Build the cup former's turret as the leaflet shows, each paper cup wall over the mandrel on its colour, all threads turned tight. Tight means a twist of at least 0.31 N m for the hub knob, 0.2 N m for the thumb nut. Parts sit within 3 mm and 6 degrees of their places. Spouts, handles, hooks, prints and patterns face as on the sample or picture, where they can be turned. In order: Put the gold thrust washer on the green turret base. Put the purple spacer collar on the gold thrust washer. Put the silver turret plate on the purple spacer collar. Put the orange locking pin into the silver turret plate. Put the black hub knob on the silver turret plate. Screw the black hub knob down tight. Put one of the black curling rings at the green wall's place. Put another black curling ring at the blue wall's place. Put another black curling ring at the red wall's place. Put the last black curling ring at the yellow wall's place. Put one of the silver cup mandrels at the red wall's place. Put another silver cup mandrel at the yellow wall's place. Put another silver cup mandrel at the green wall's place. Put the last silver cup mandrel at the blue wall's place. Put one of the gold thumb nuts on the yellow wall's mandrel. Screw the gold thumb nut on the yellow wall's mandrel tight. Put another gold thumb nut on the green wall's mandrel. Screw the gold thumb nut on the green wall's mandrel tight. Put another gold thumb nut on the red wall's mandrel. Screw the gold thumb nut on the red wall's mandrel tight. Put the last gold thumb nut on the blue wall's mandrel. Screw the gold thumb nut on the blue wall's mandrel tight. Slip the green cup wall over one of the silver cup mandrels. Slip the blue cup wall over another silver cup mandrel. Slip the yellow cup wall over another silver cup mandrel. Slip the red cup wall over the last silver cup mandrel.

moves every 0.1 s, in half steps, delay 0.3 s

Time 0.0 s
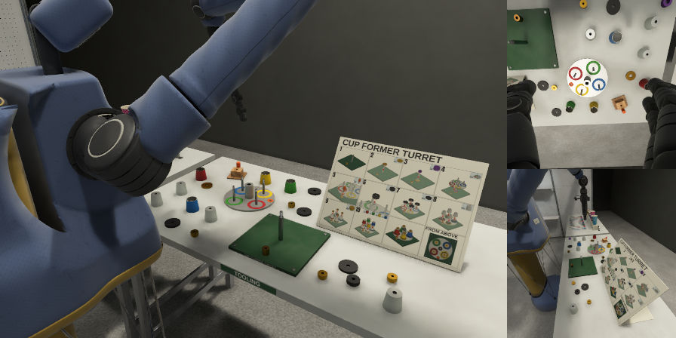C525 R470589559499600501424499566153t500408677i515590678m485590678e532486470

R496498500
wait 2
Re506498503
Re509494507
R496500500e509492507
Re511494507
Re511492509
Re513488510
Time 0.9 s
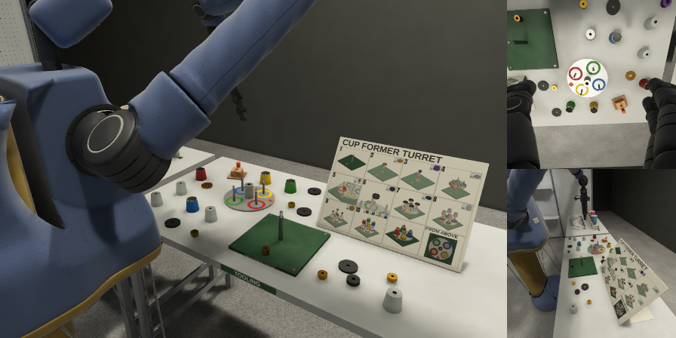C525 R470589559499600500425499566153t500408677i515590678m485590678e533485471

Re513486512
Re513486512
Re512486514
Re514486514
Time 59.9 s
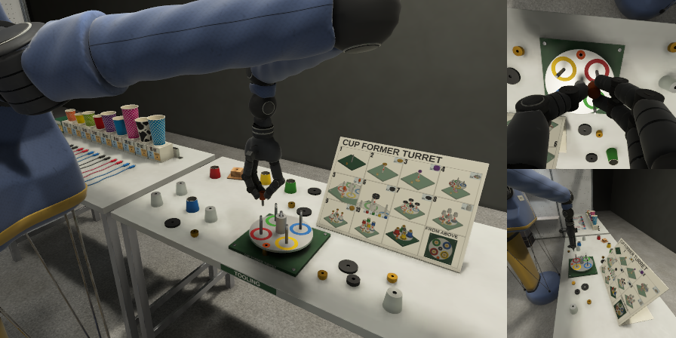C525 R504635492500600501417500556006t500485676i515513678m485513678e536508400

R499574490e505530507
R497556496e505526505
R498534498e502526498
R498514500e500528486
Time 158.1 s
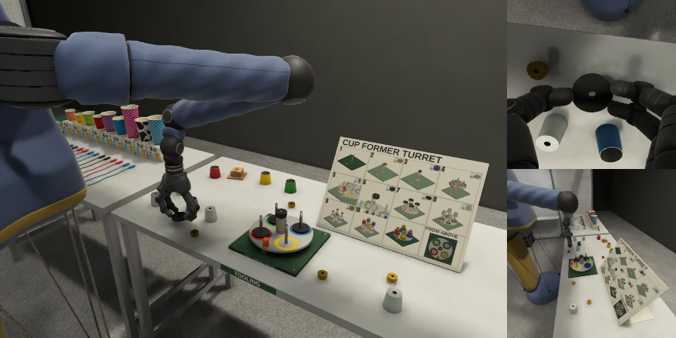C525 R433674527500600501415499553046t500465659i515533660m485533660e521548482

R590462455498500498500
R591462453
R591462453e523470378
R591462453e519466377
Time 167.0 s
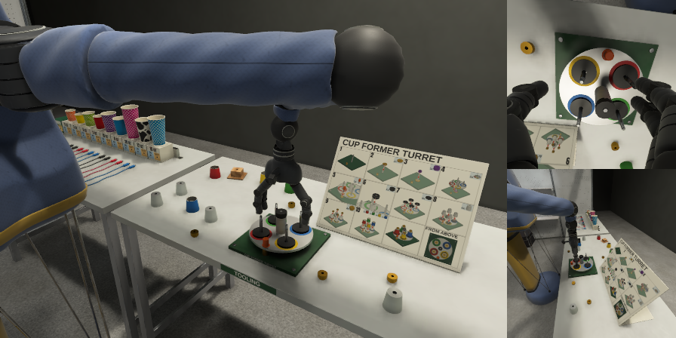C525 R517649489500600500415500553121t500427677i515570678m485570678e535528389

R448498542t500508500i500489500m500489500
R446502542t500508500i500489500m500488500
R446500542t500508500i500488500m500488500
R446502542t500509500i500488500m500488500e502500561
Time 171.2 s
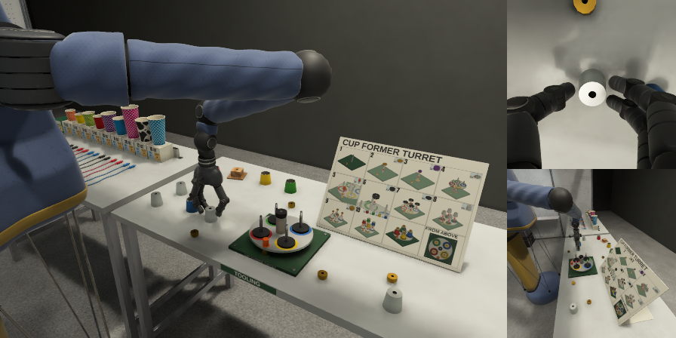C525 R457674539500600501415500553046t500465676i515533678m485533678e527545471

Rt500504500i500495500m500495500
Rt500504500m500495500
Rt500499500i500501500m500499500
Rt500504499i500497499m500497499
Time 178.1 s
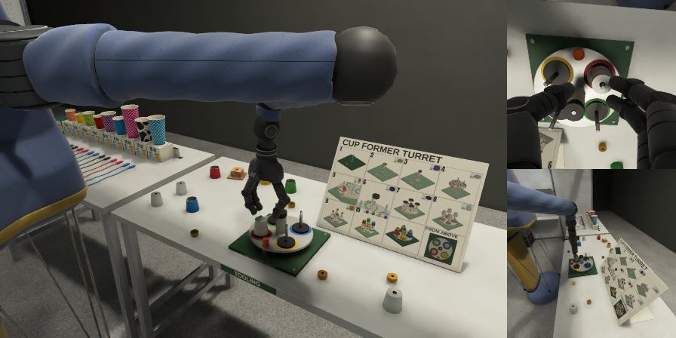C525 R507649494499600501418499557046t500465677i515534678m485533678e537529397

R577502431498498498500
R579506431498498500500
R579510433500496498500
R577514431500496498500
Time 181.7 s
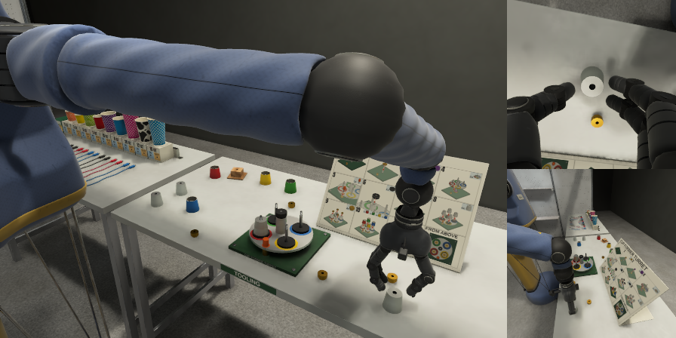C525 R586668429500600500412500548046t500465677i515534678m485533678e523533354

R496506500
R496500501
hold
hold
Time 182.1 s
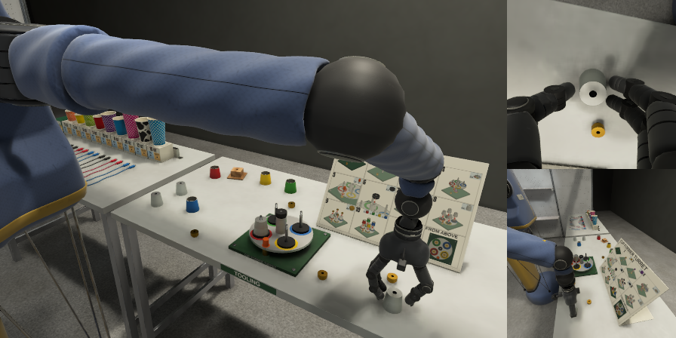C525 R586674429500600500412500548046t500465677i515534678m485533678e525534357

hold
Rt500505500i500494500m500494500
hold
Rt500505500i500494500m500494500
Rt500505500i500494500m500494500
Rt500505500i500494500m500494500
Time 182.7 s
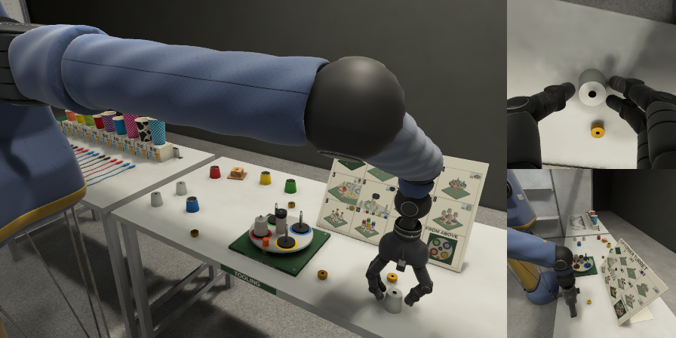C525 R586674430500600501412500548044t500466677i515533678m485532678e525534357

Rt500499500i500499500m500494500
Rt500503499i500497499m500498499
Rt500508498i500494498m500495498
Rt500511497i500493498
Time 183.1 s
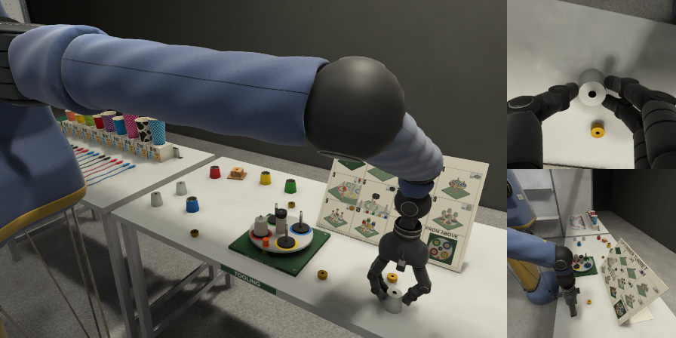C525 R586674430500600500412500548033t500471677i515526679m485525679e525534357

Rt500509497m500495498
R494490501t500509497i500493498m500494498
R491482505m500493498
R480472514i500492498
R466462528500498500500
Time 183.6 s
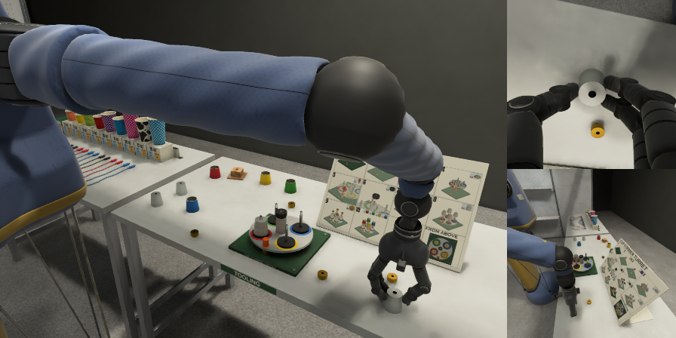C525 R586674430500600500412500548031t500472676i515526678m485524678e525534357

R448454542500496500500t500510497
R432450558500496500500t500511497i500491497m500492497
R423454565500494500500t500512496i500490497m500491497
R419456570500494500500
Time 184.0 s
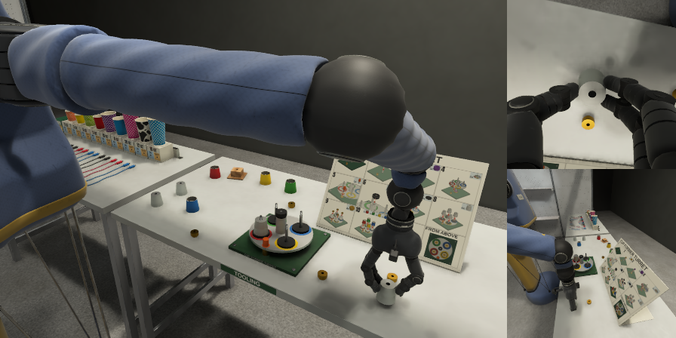C525 R581669434500600501412500547031t500472676i515526678m485524678e524534355

R419458570500494502500
R416458572500494502500
R416458572500494502500
R419458570500494502500
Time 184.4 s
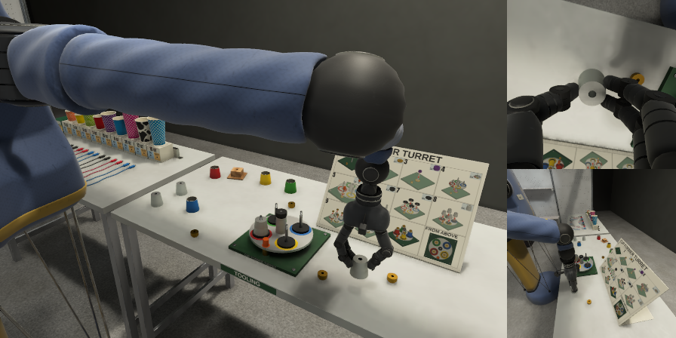C525 R565660448501600501410501544030t500472676i515525678m485524678e524533356

R417458570500494502500
R416458572500494500500
R419458570500494500500
R419458570500494502500
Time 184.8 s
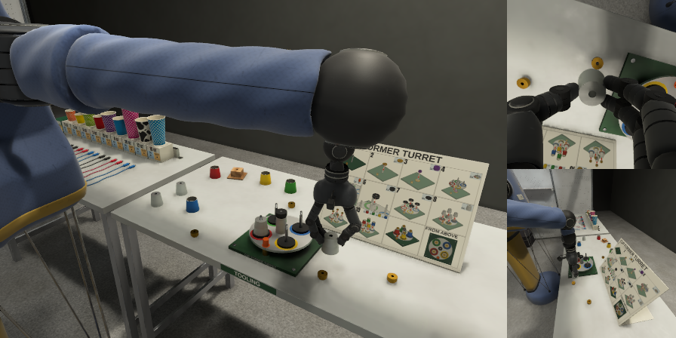C525 R548652463500600501408500540030t500472676i515525678m485524678e527533362

R423466565500496502500
R437476553500496502500
R453484538
R471492523
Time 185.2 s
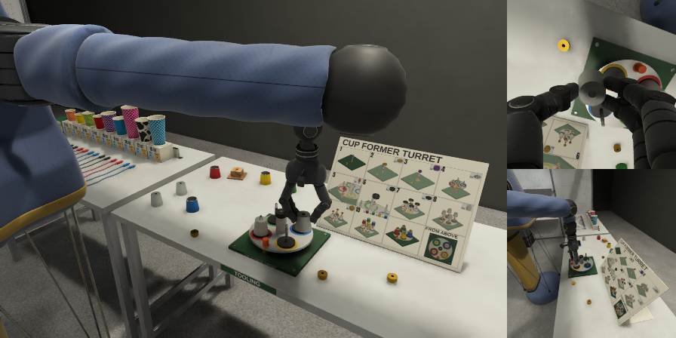C525 R531644479501600501407500536030t500472676i515525678m485524678e531532373

R485498510500498500500
hold
R496496501
hold
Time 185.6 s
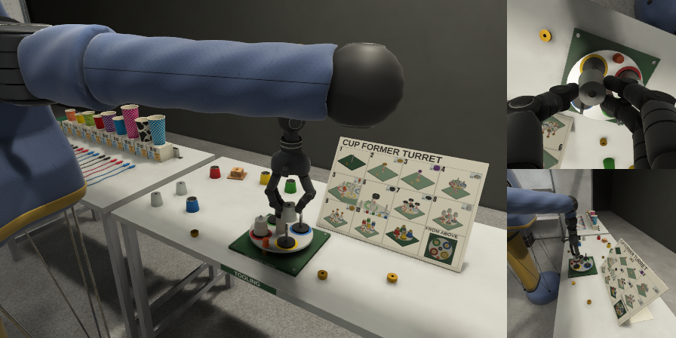C525 R523642486500600500406500534030t500472676i515525678m485524678e534533382

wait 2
R496500498500500502500
R494504497
R495510495500500502500
R495516495
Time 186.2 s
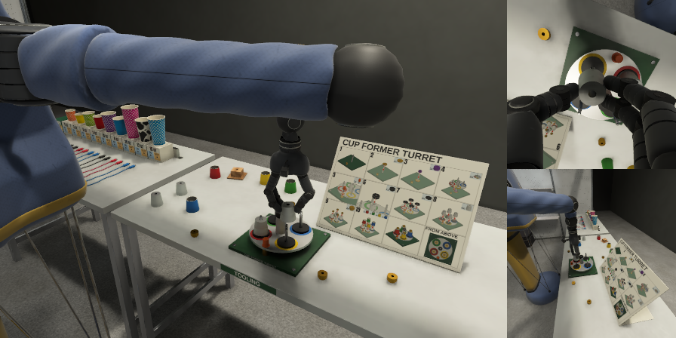C525 R522642486500600500406500533030t500472676i515525678m485524678e534533383

R494518497500500502500
R496518500
R496520500
R496526500
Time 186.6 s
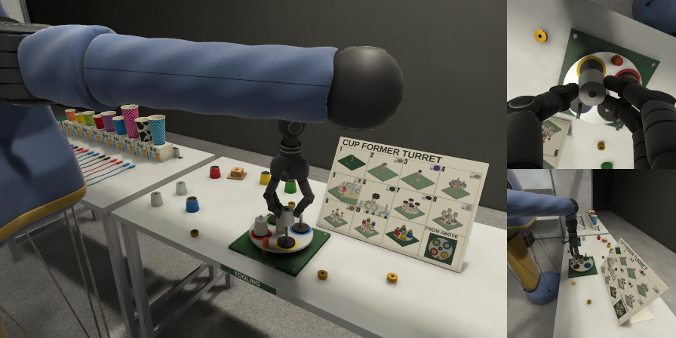C525 R522646485498600500406498533030t500472676i515525678m485524678e534534383

R496536500
R496544500
R496544498
R498534500
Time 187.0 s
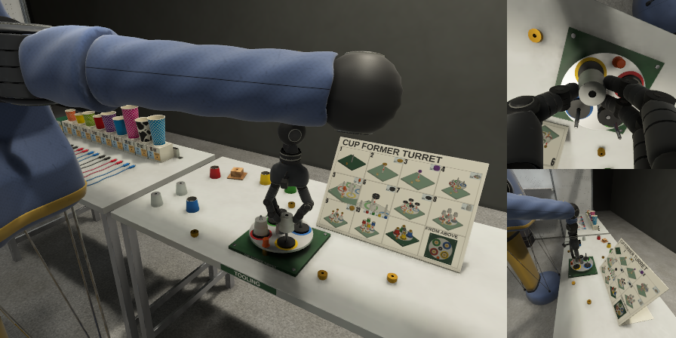C525 R522651486498600500406498533030t500472676i515525678m485524678e534536384

R496522500
R496508500
hold
R498496500
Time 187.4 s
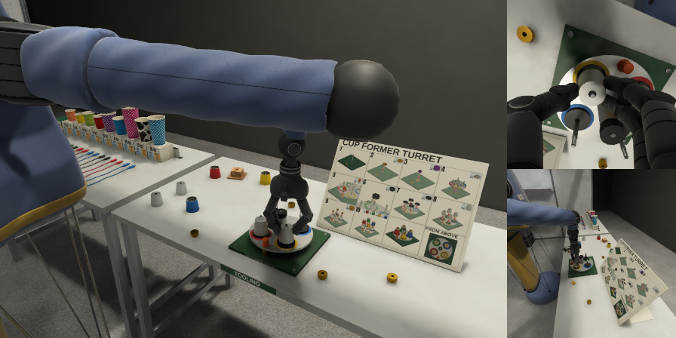C525 R522661485498600500406498533030t500472676i515525678m485524678e534539386

hold
hold
hold
hold
hold
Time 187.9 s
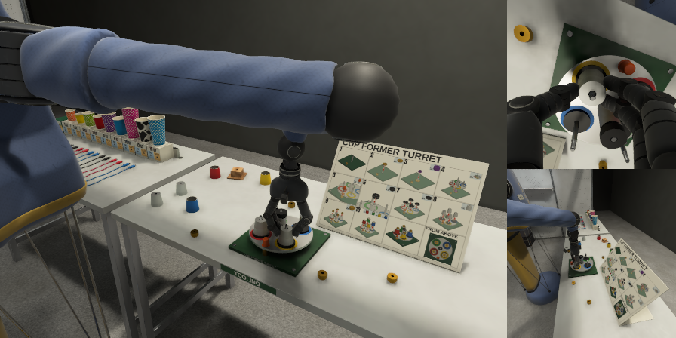C525 R522662485498600500406498534030t500472676i515525678m485524678e534540386

R496496498
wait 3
Rt500506499i500495499m500496499
Rt500499500i500499500m500499500
Rt500498500i500501500m500501500
Rt500498500i500503500m500503500
Rt500497500i500504500m500504500
Rt500494500i500507500m500509500
Rt500496500m500507500
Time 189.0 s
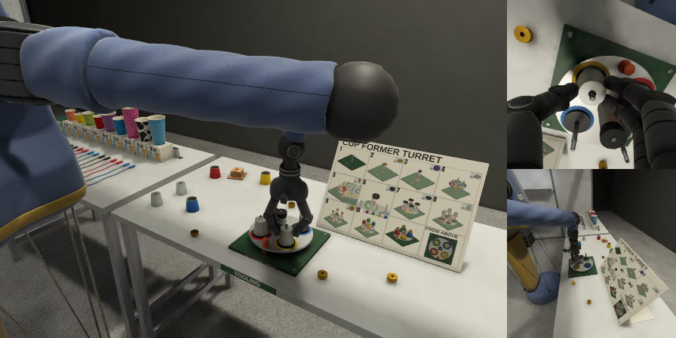C525 R522662485498600500406498534033t500470677i515526679m485525678e534540386

hold
hold
hold
hold
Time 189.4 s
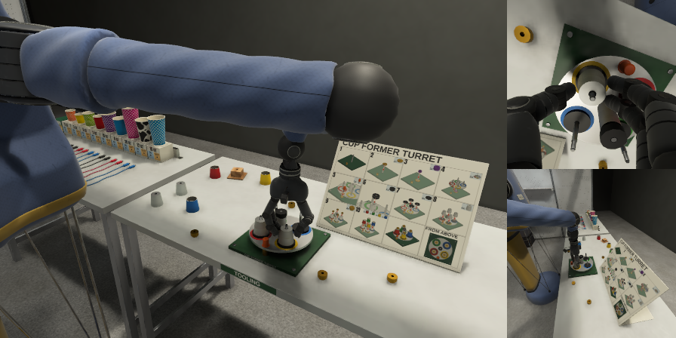C525 R522662485498600500406498534045t500465677i515533679m485532678e534540386

hold
R498490500
R498478500
R494462501e500486500
R489444507e501478504
R479434520
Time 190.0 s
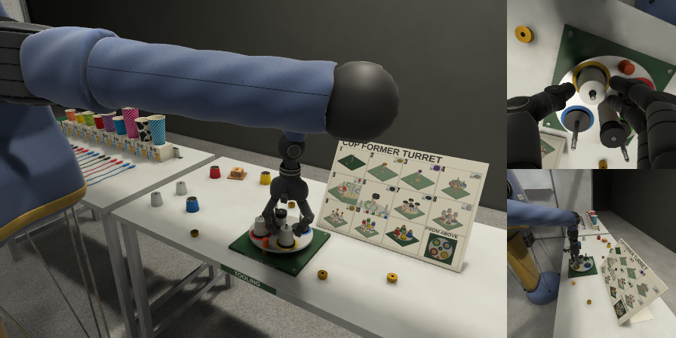C525 R522661485498600500406498534046t500465677i515534679m485534678e534540385

R465438536
R447454556498500500500e514476562
R433474570e518456595
R428488580
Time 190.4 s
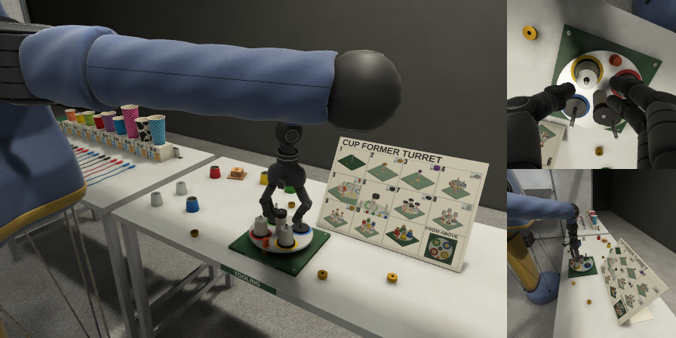C525 R519650488498600500406498534046t500465677i515534679m485534678e535536386

R423496581
R422504579500500500500
R424506579
R422510579
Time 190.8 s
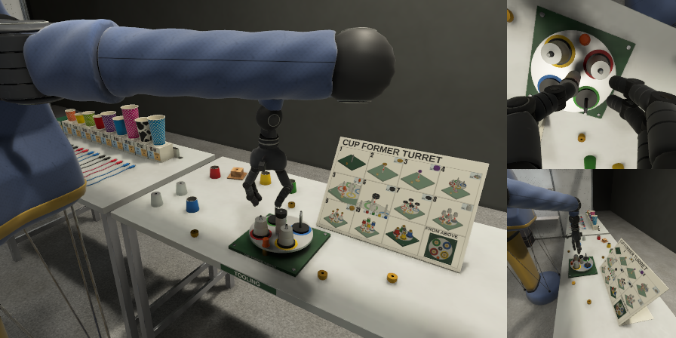C525 R505645503498600499406499534046t500465677i515534679m485534678e538529404

R423510581
R423512581
R421512581
R424510579502500498500
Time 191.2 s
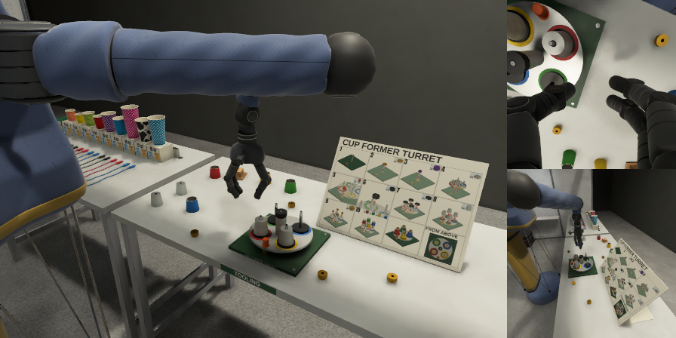C525 R489647521499600499406499534046t500465677i515534679m485534678e538532428

R421510581
R422510579
R423510581
R423510581
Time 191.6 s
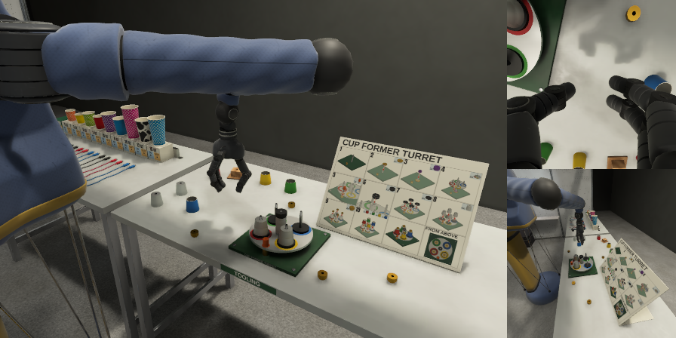C525 R474650538499600499406499534046t500465677i515534679m485534678e534537452

R421512581
R421512581e440404627
R423510581
R421506587
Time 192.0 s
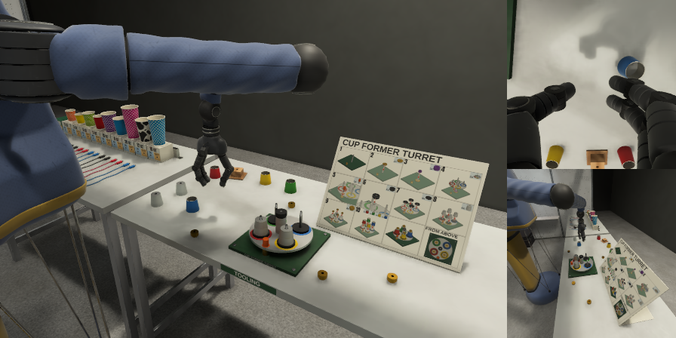C525 R457653556499600499406499534046t500465677i515534679m485534678e526541475

R419510585500498498500
R426512577e435520581
R428512578502500500500e434516576
R433516570e439518565
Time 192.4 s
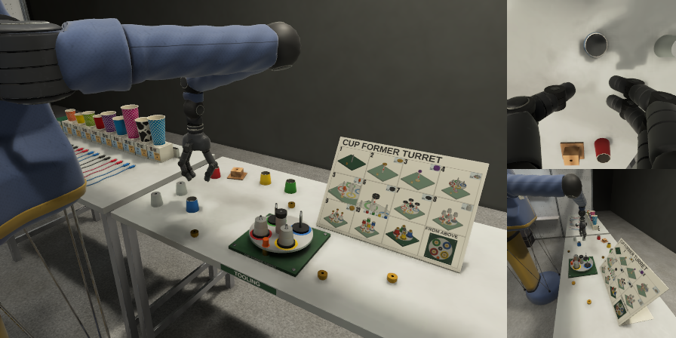C525 R441656573499600499406500534046t500465677i515534679m485534678e512530500

R442520557
R459518541
R475514525
R489512509
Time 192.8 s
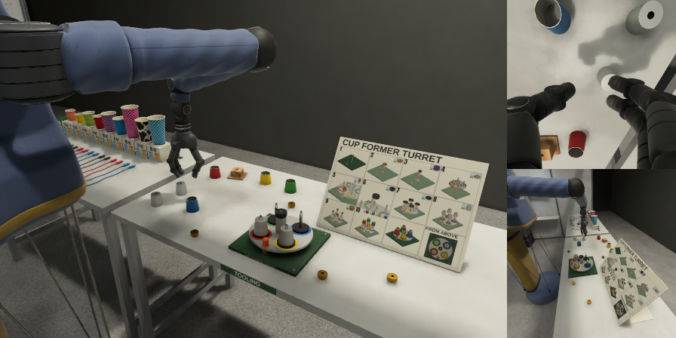C525 R427660589500600499406500533046t500465677i515534679m485534678e497534517

R496504501
hold
hold
hold
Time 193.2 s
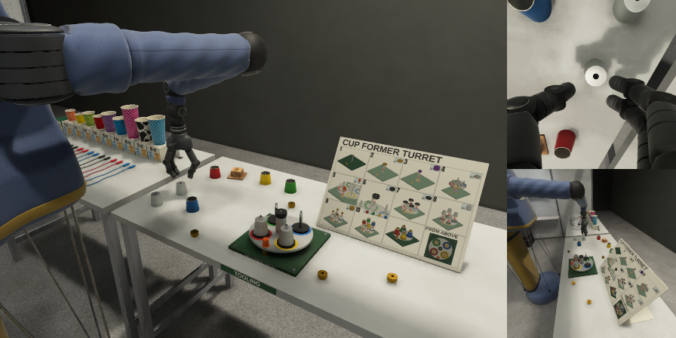C525 R422663594500600500406500533046t500465677i515534679m485534678e491537522

R495504495
R491514493
R489528489
R487538488
R491538493500498498500
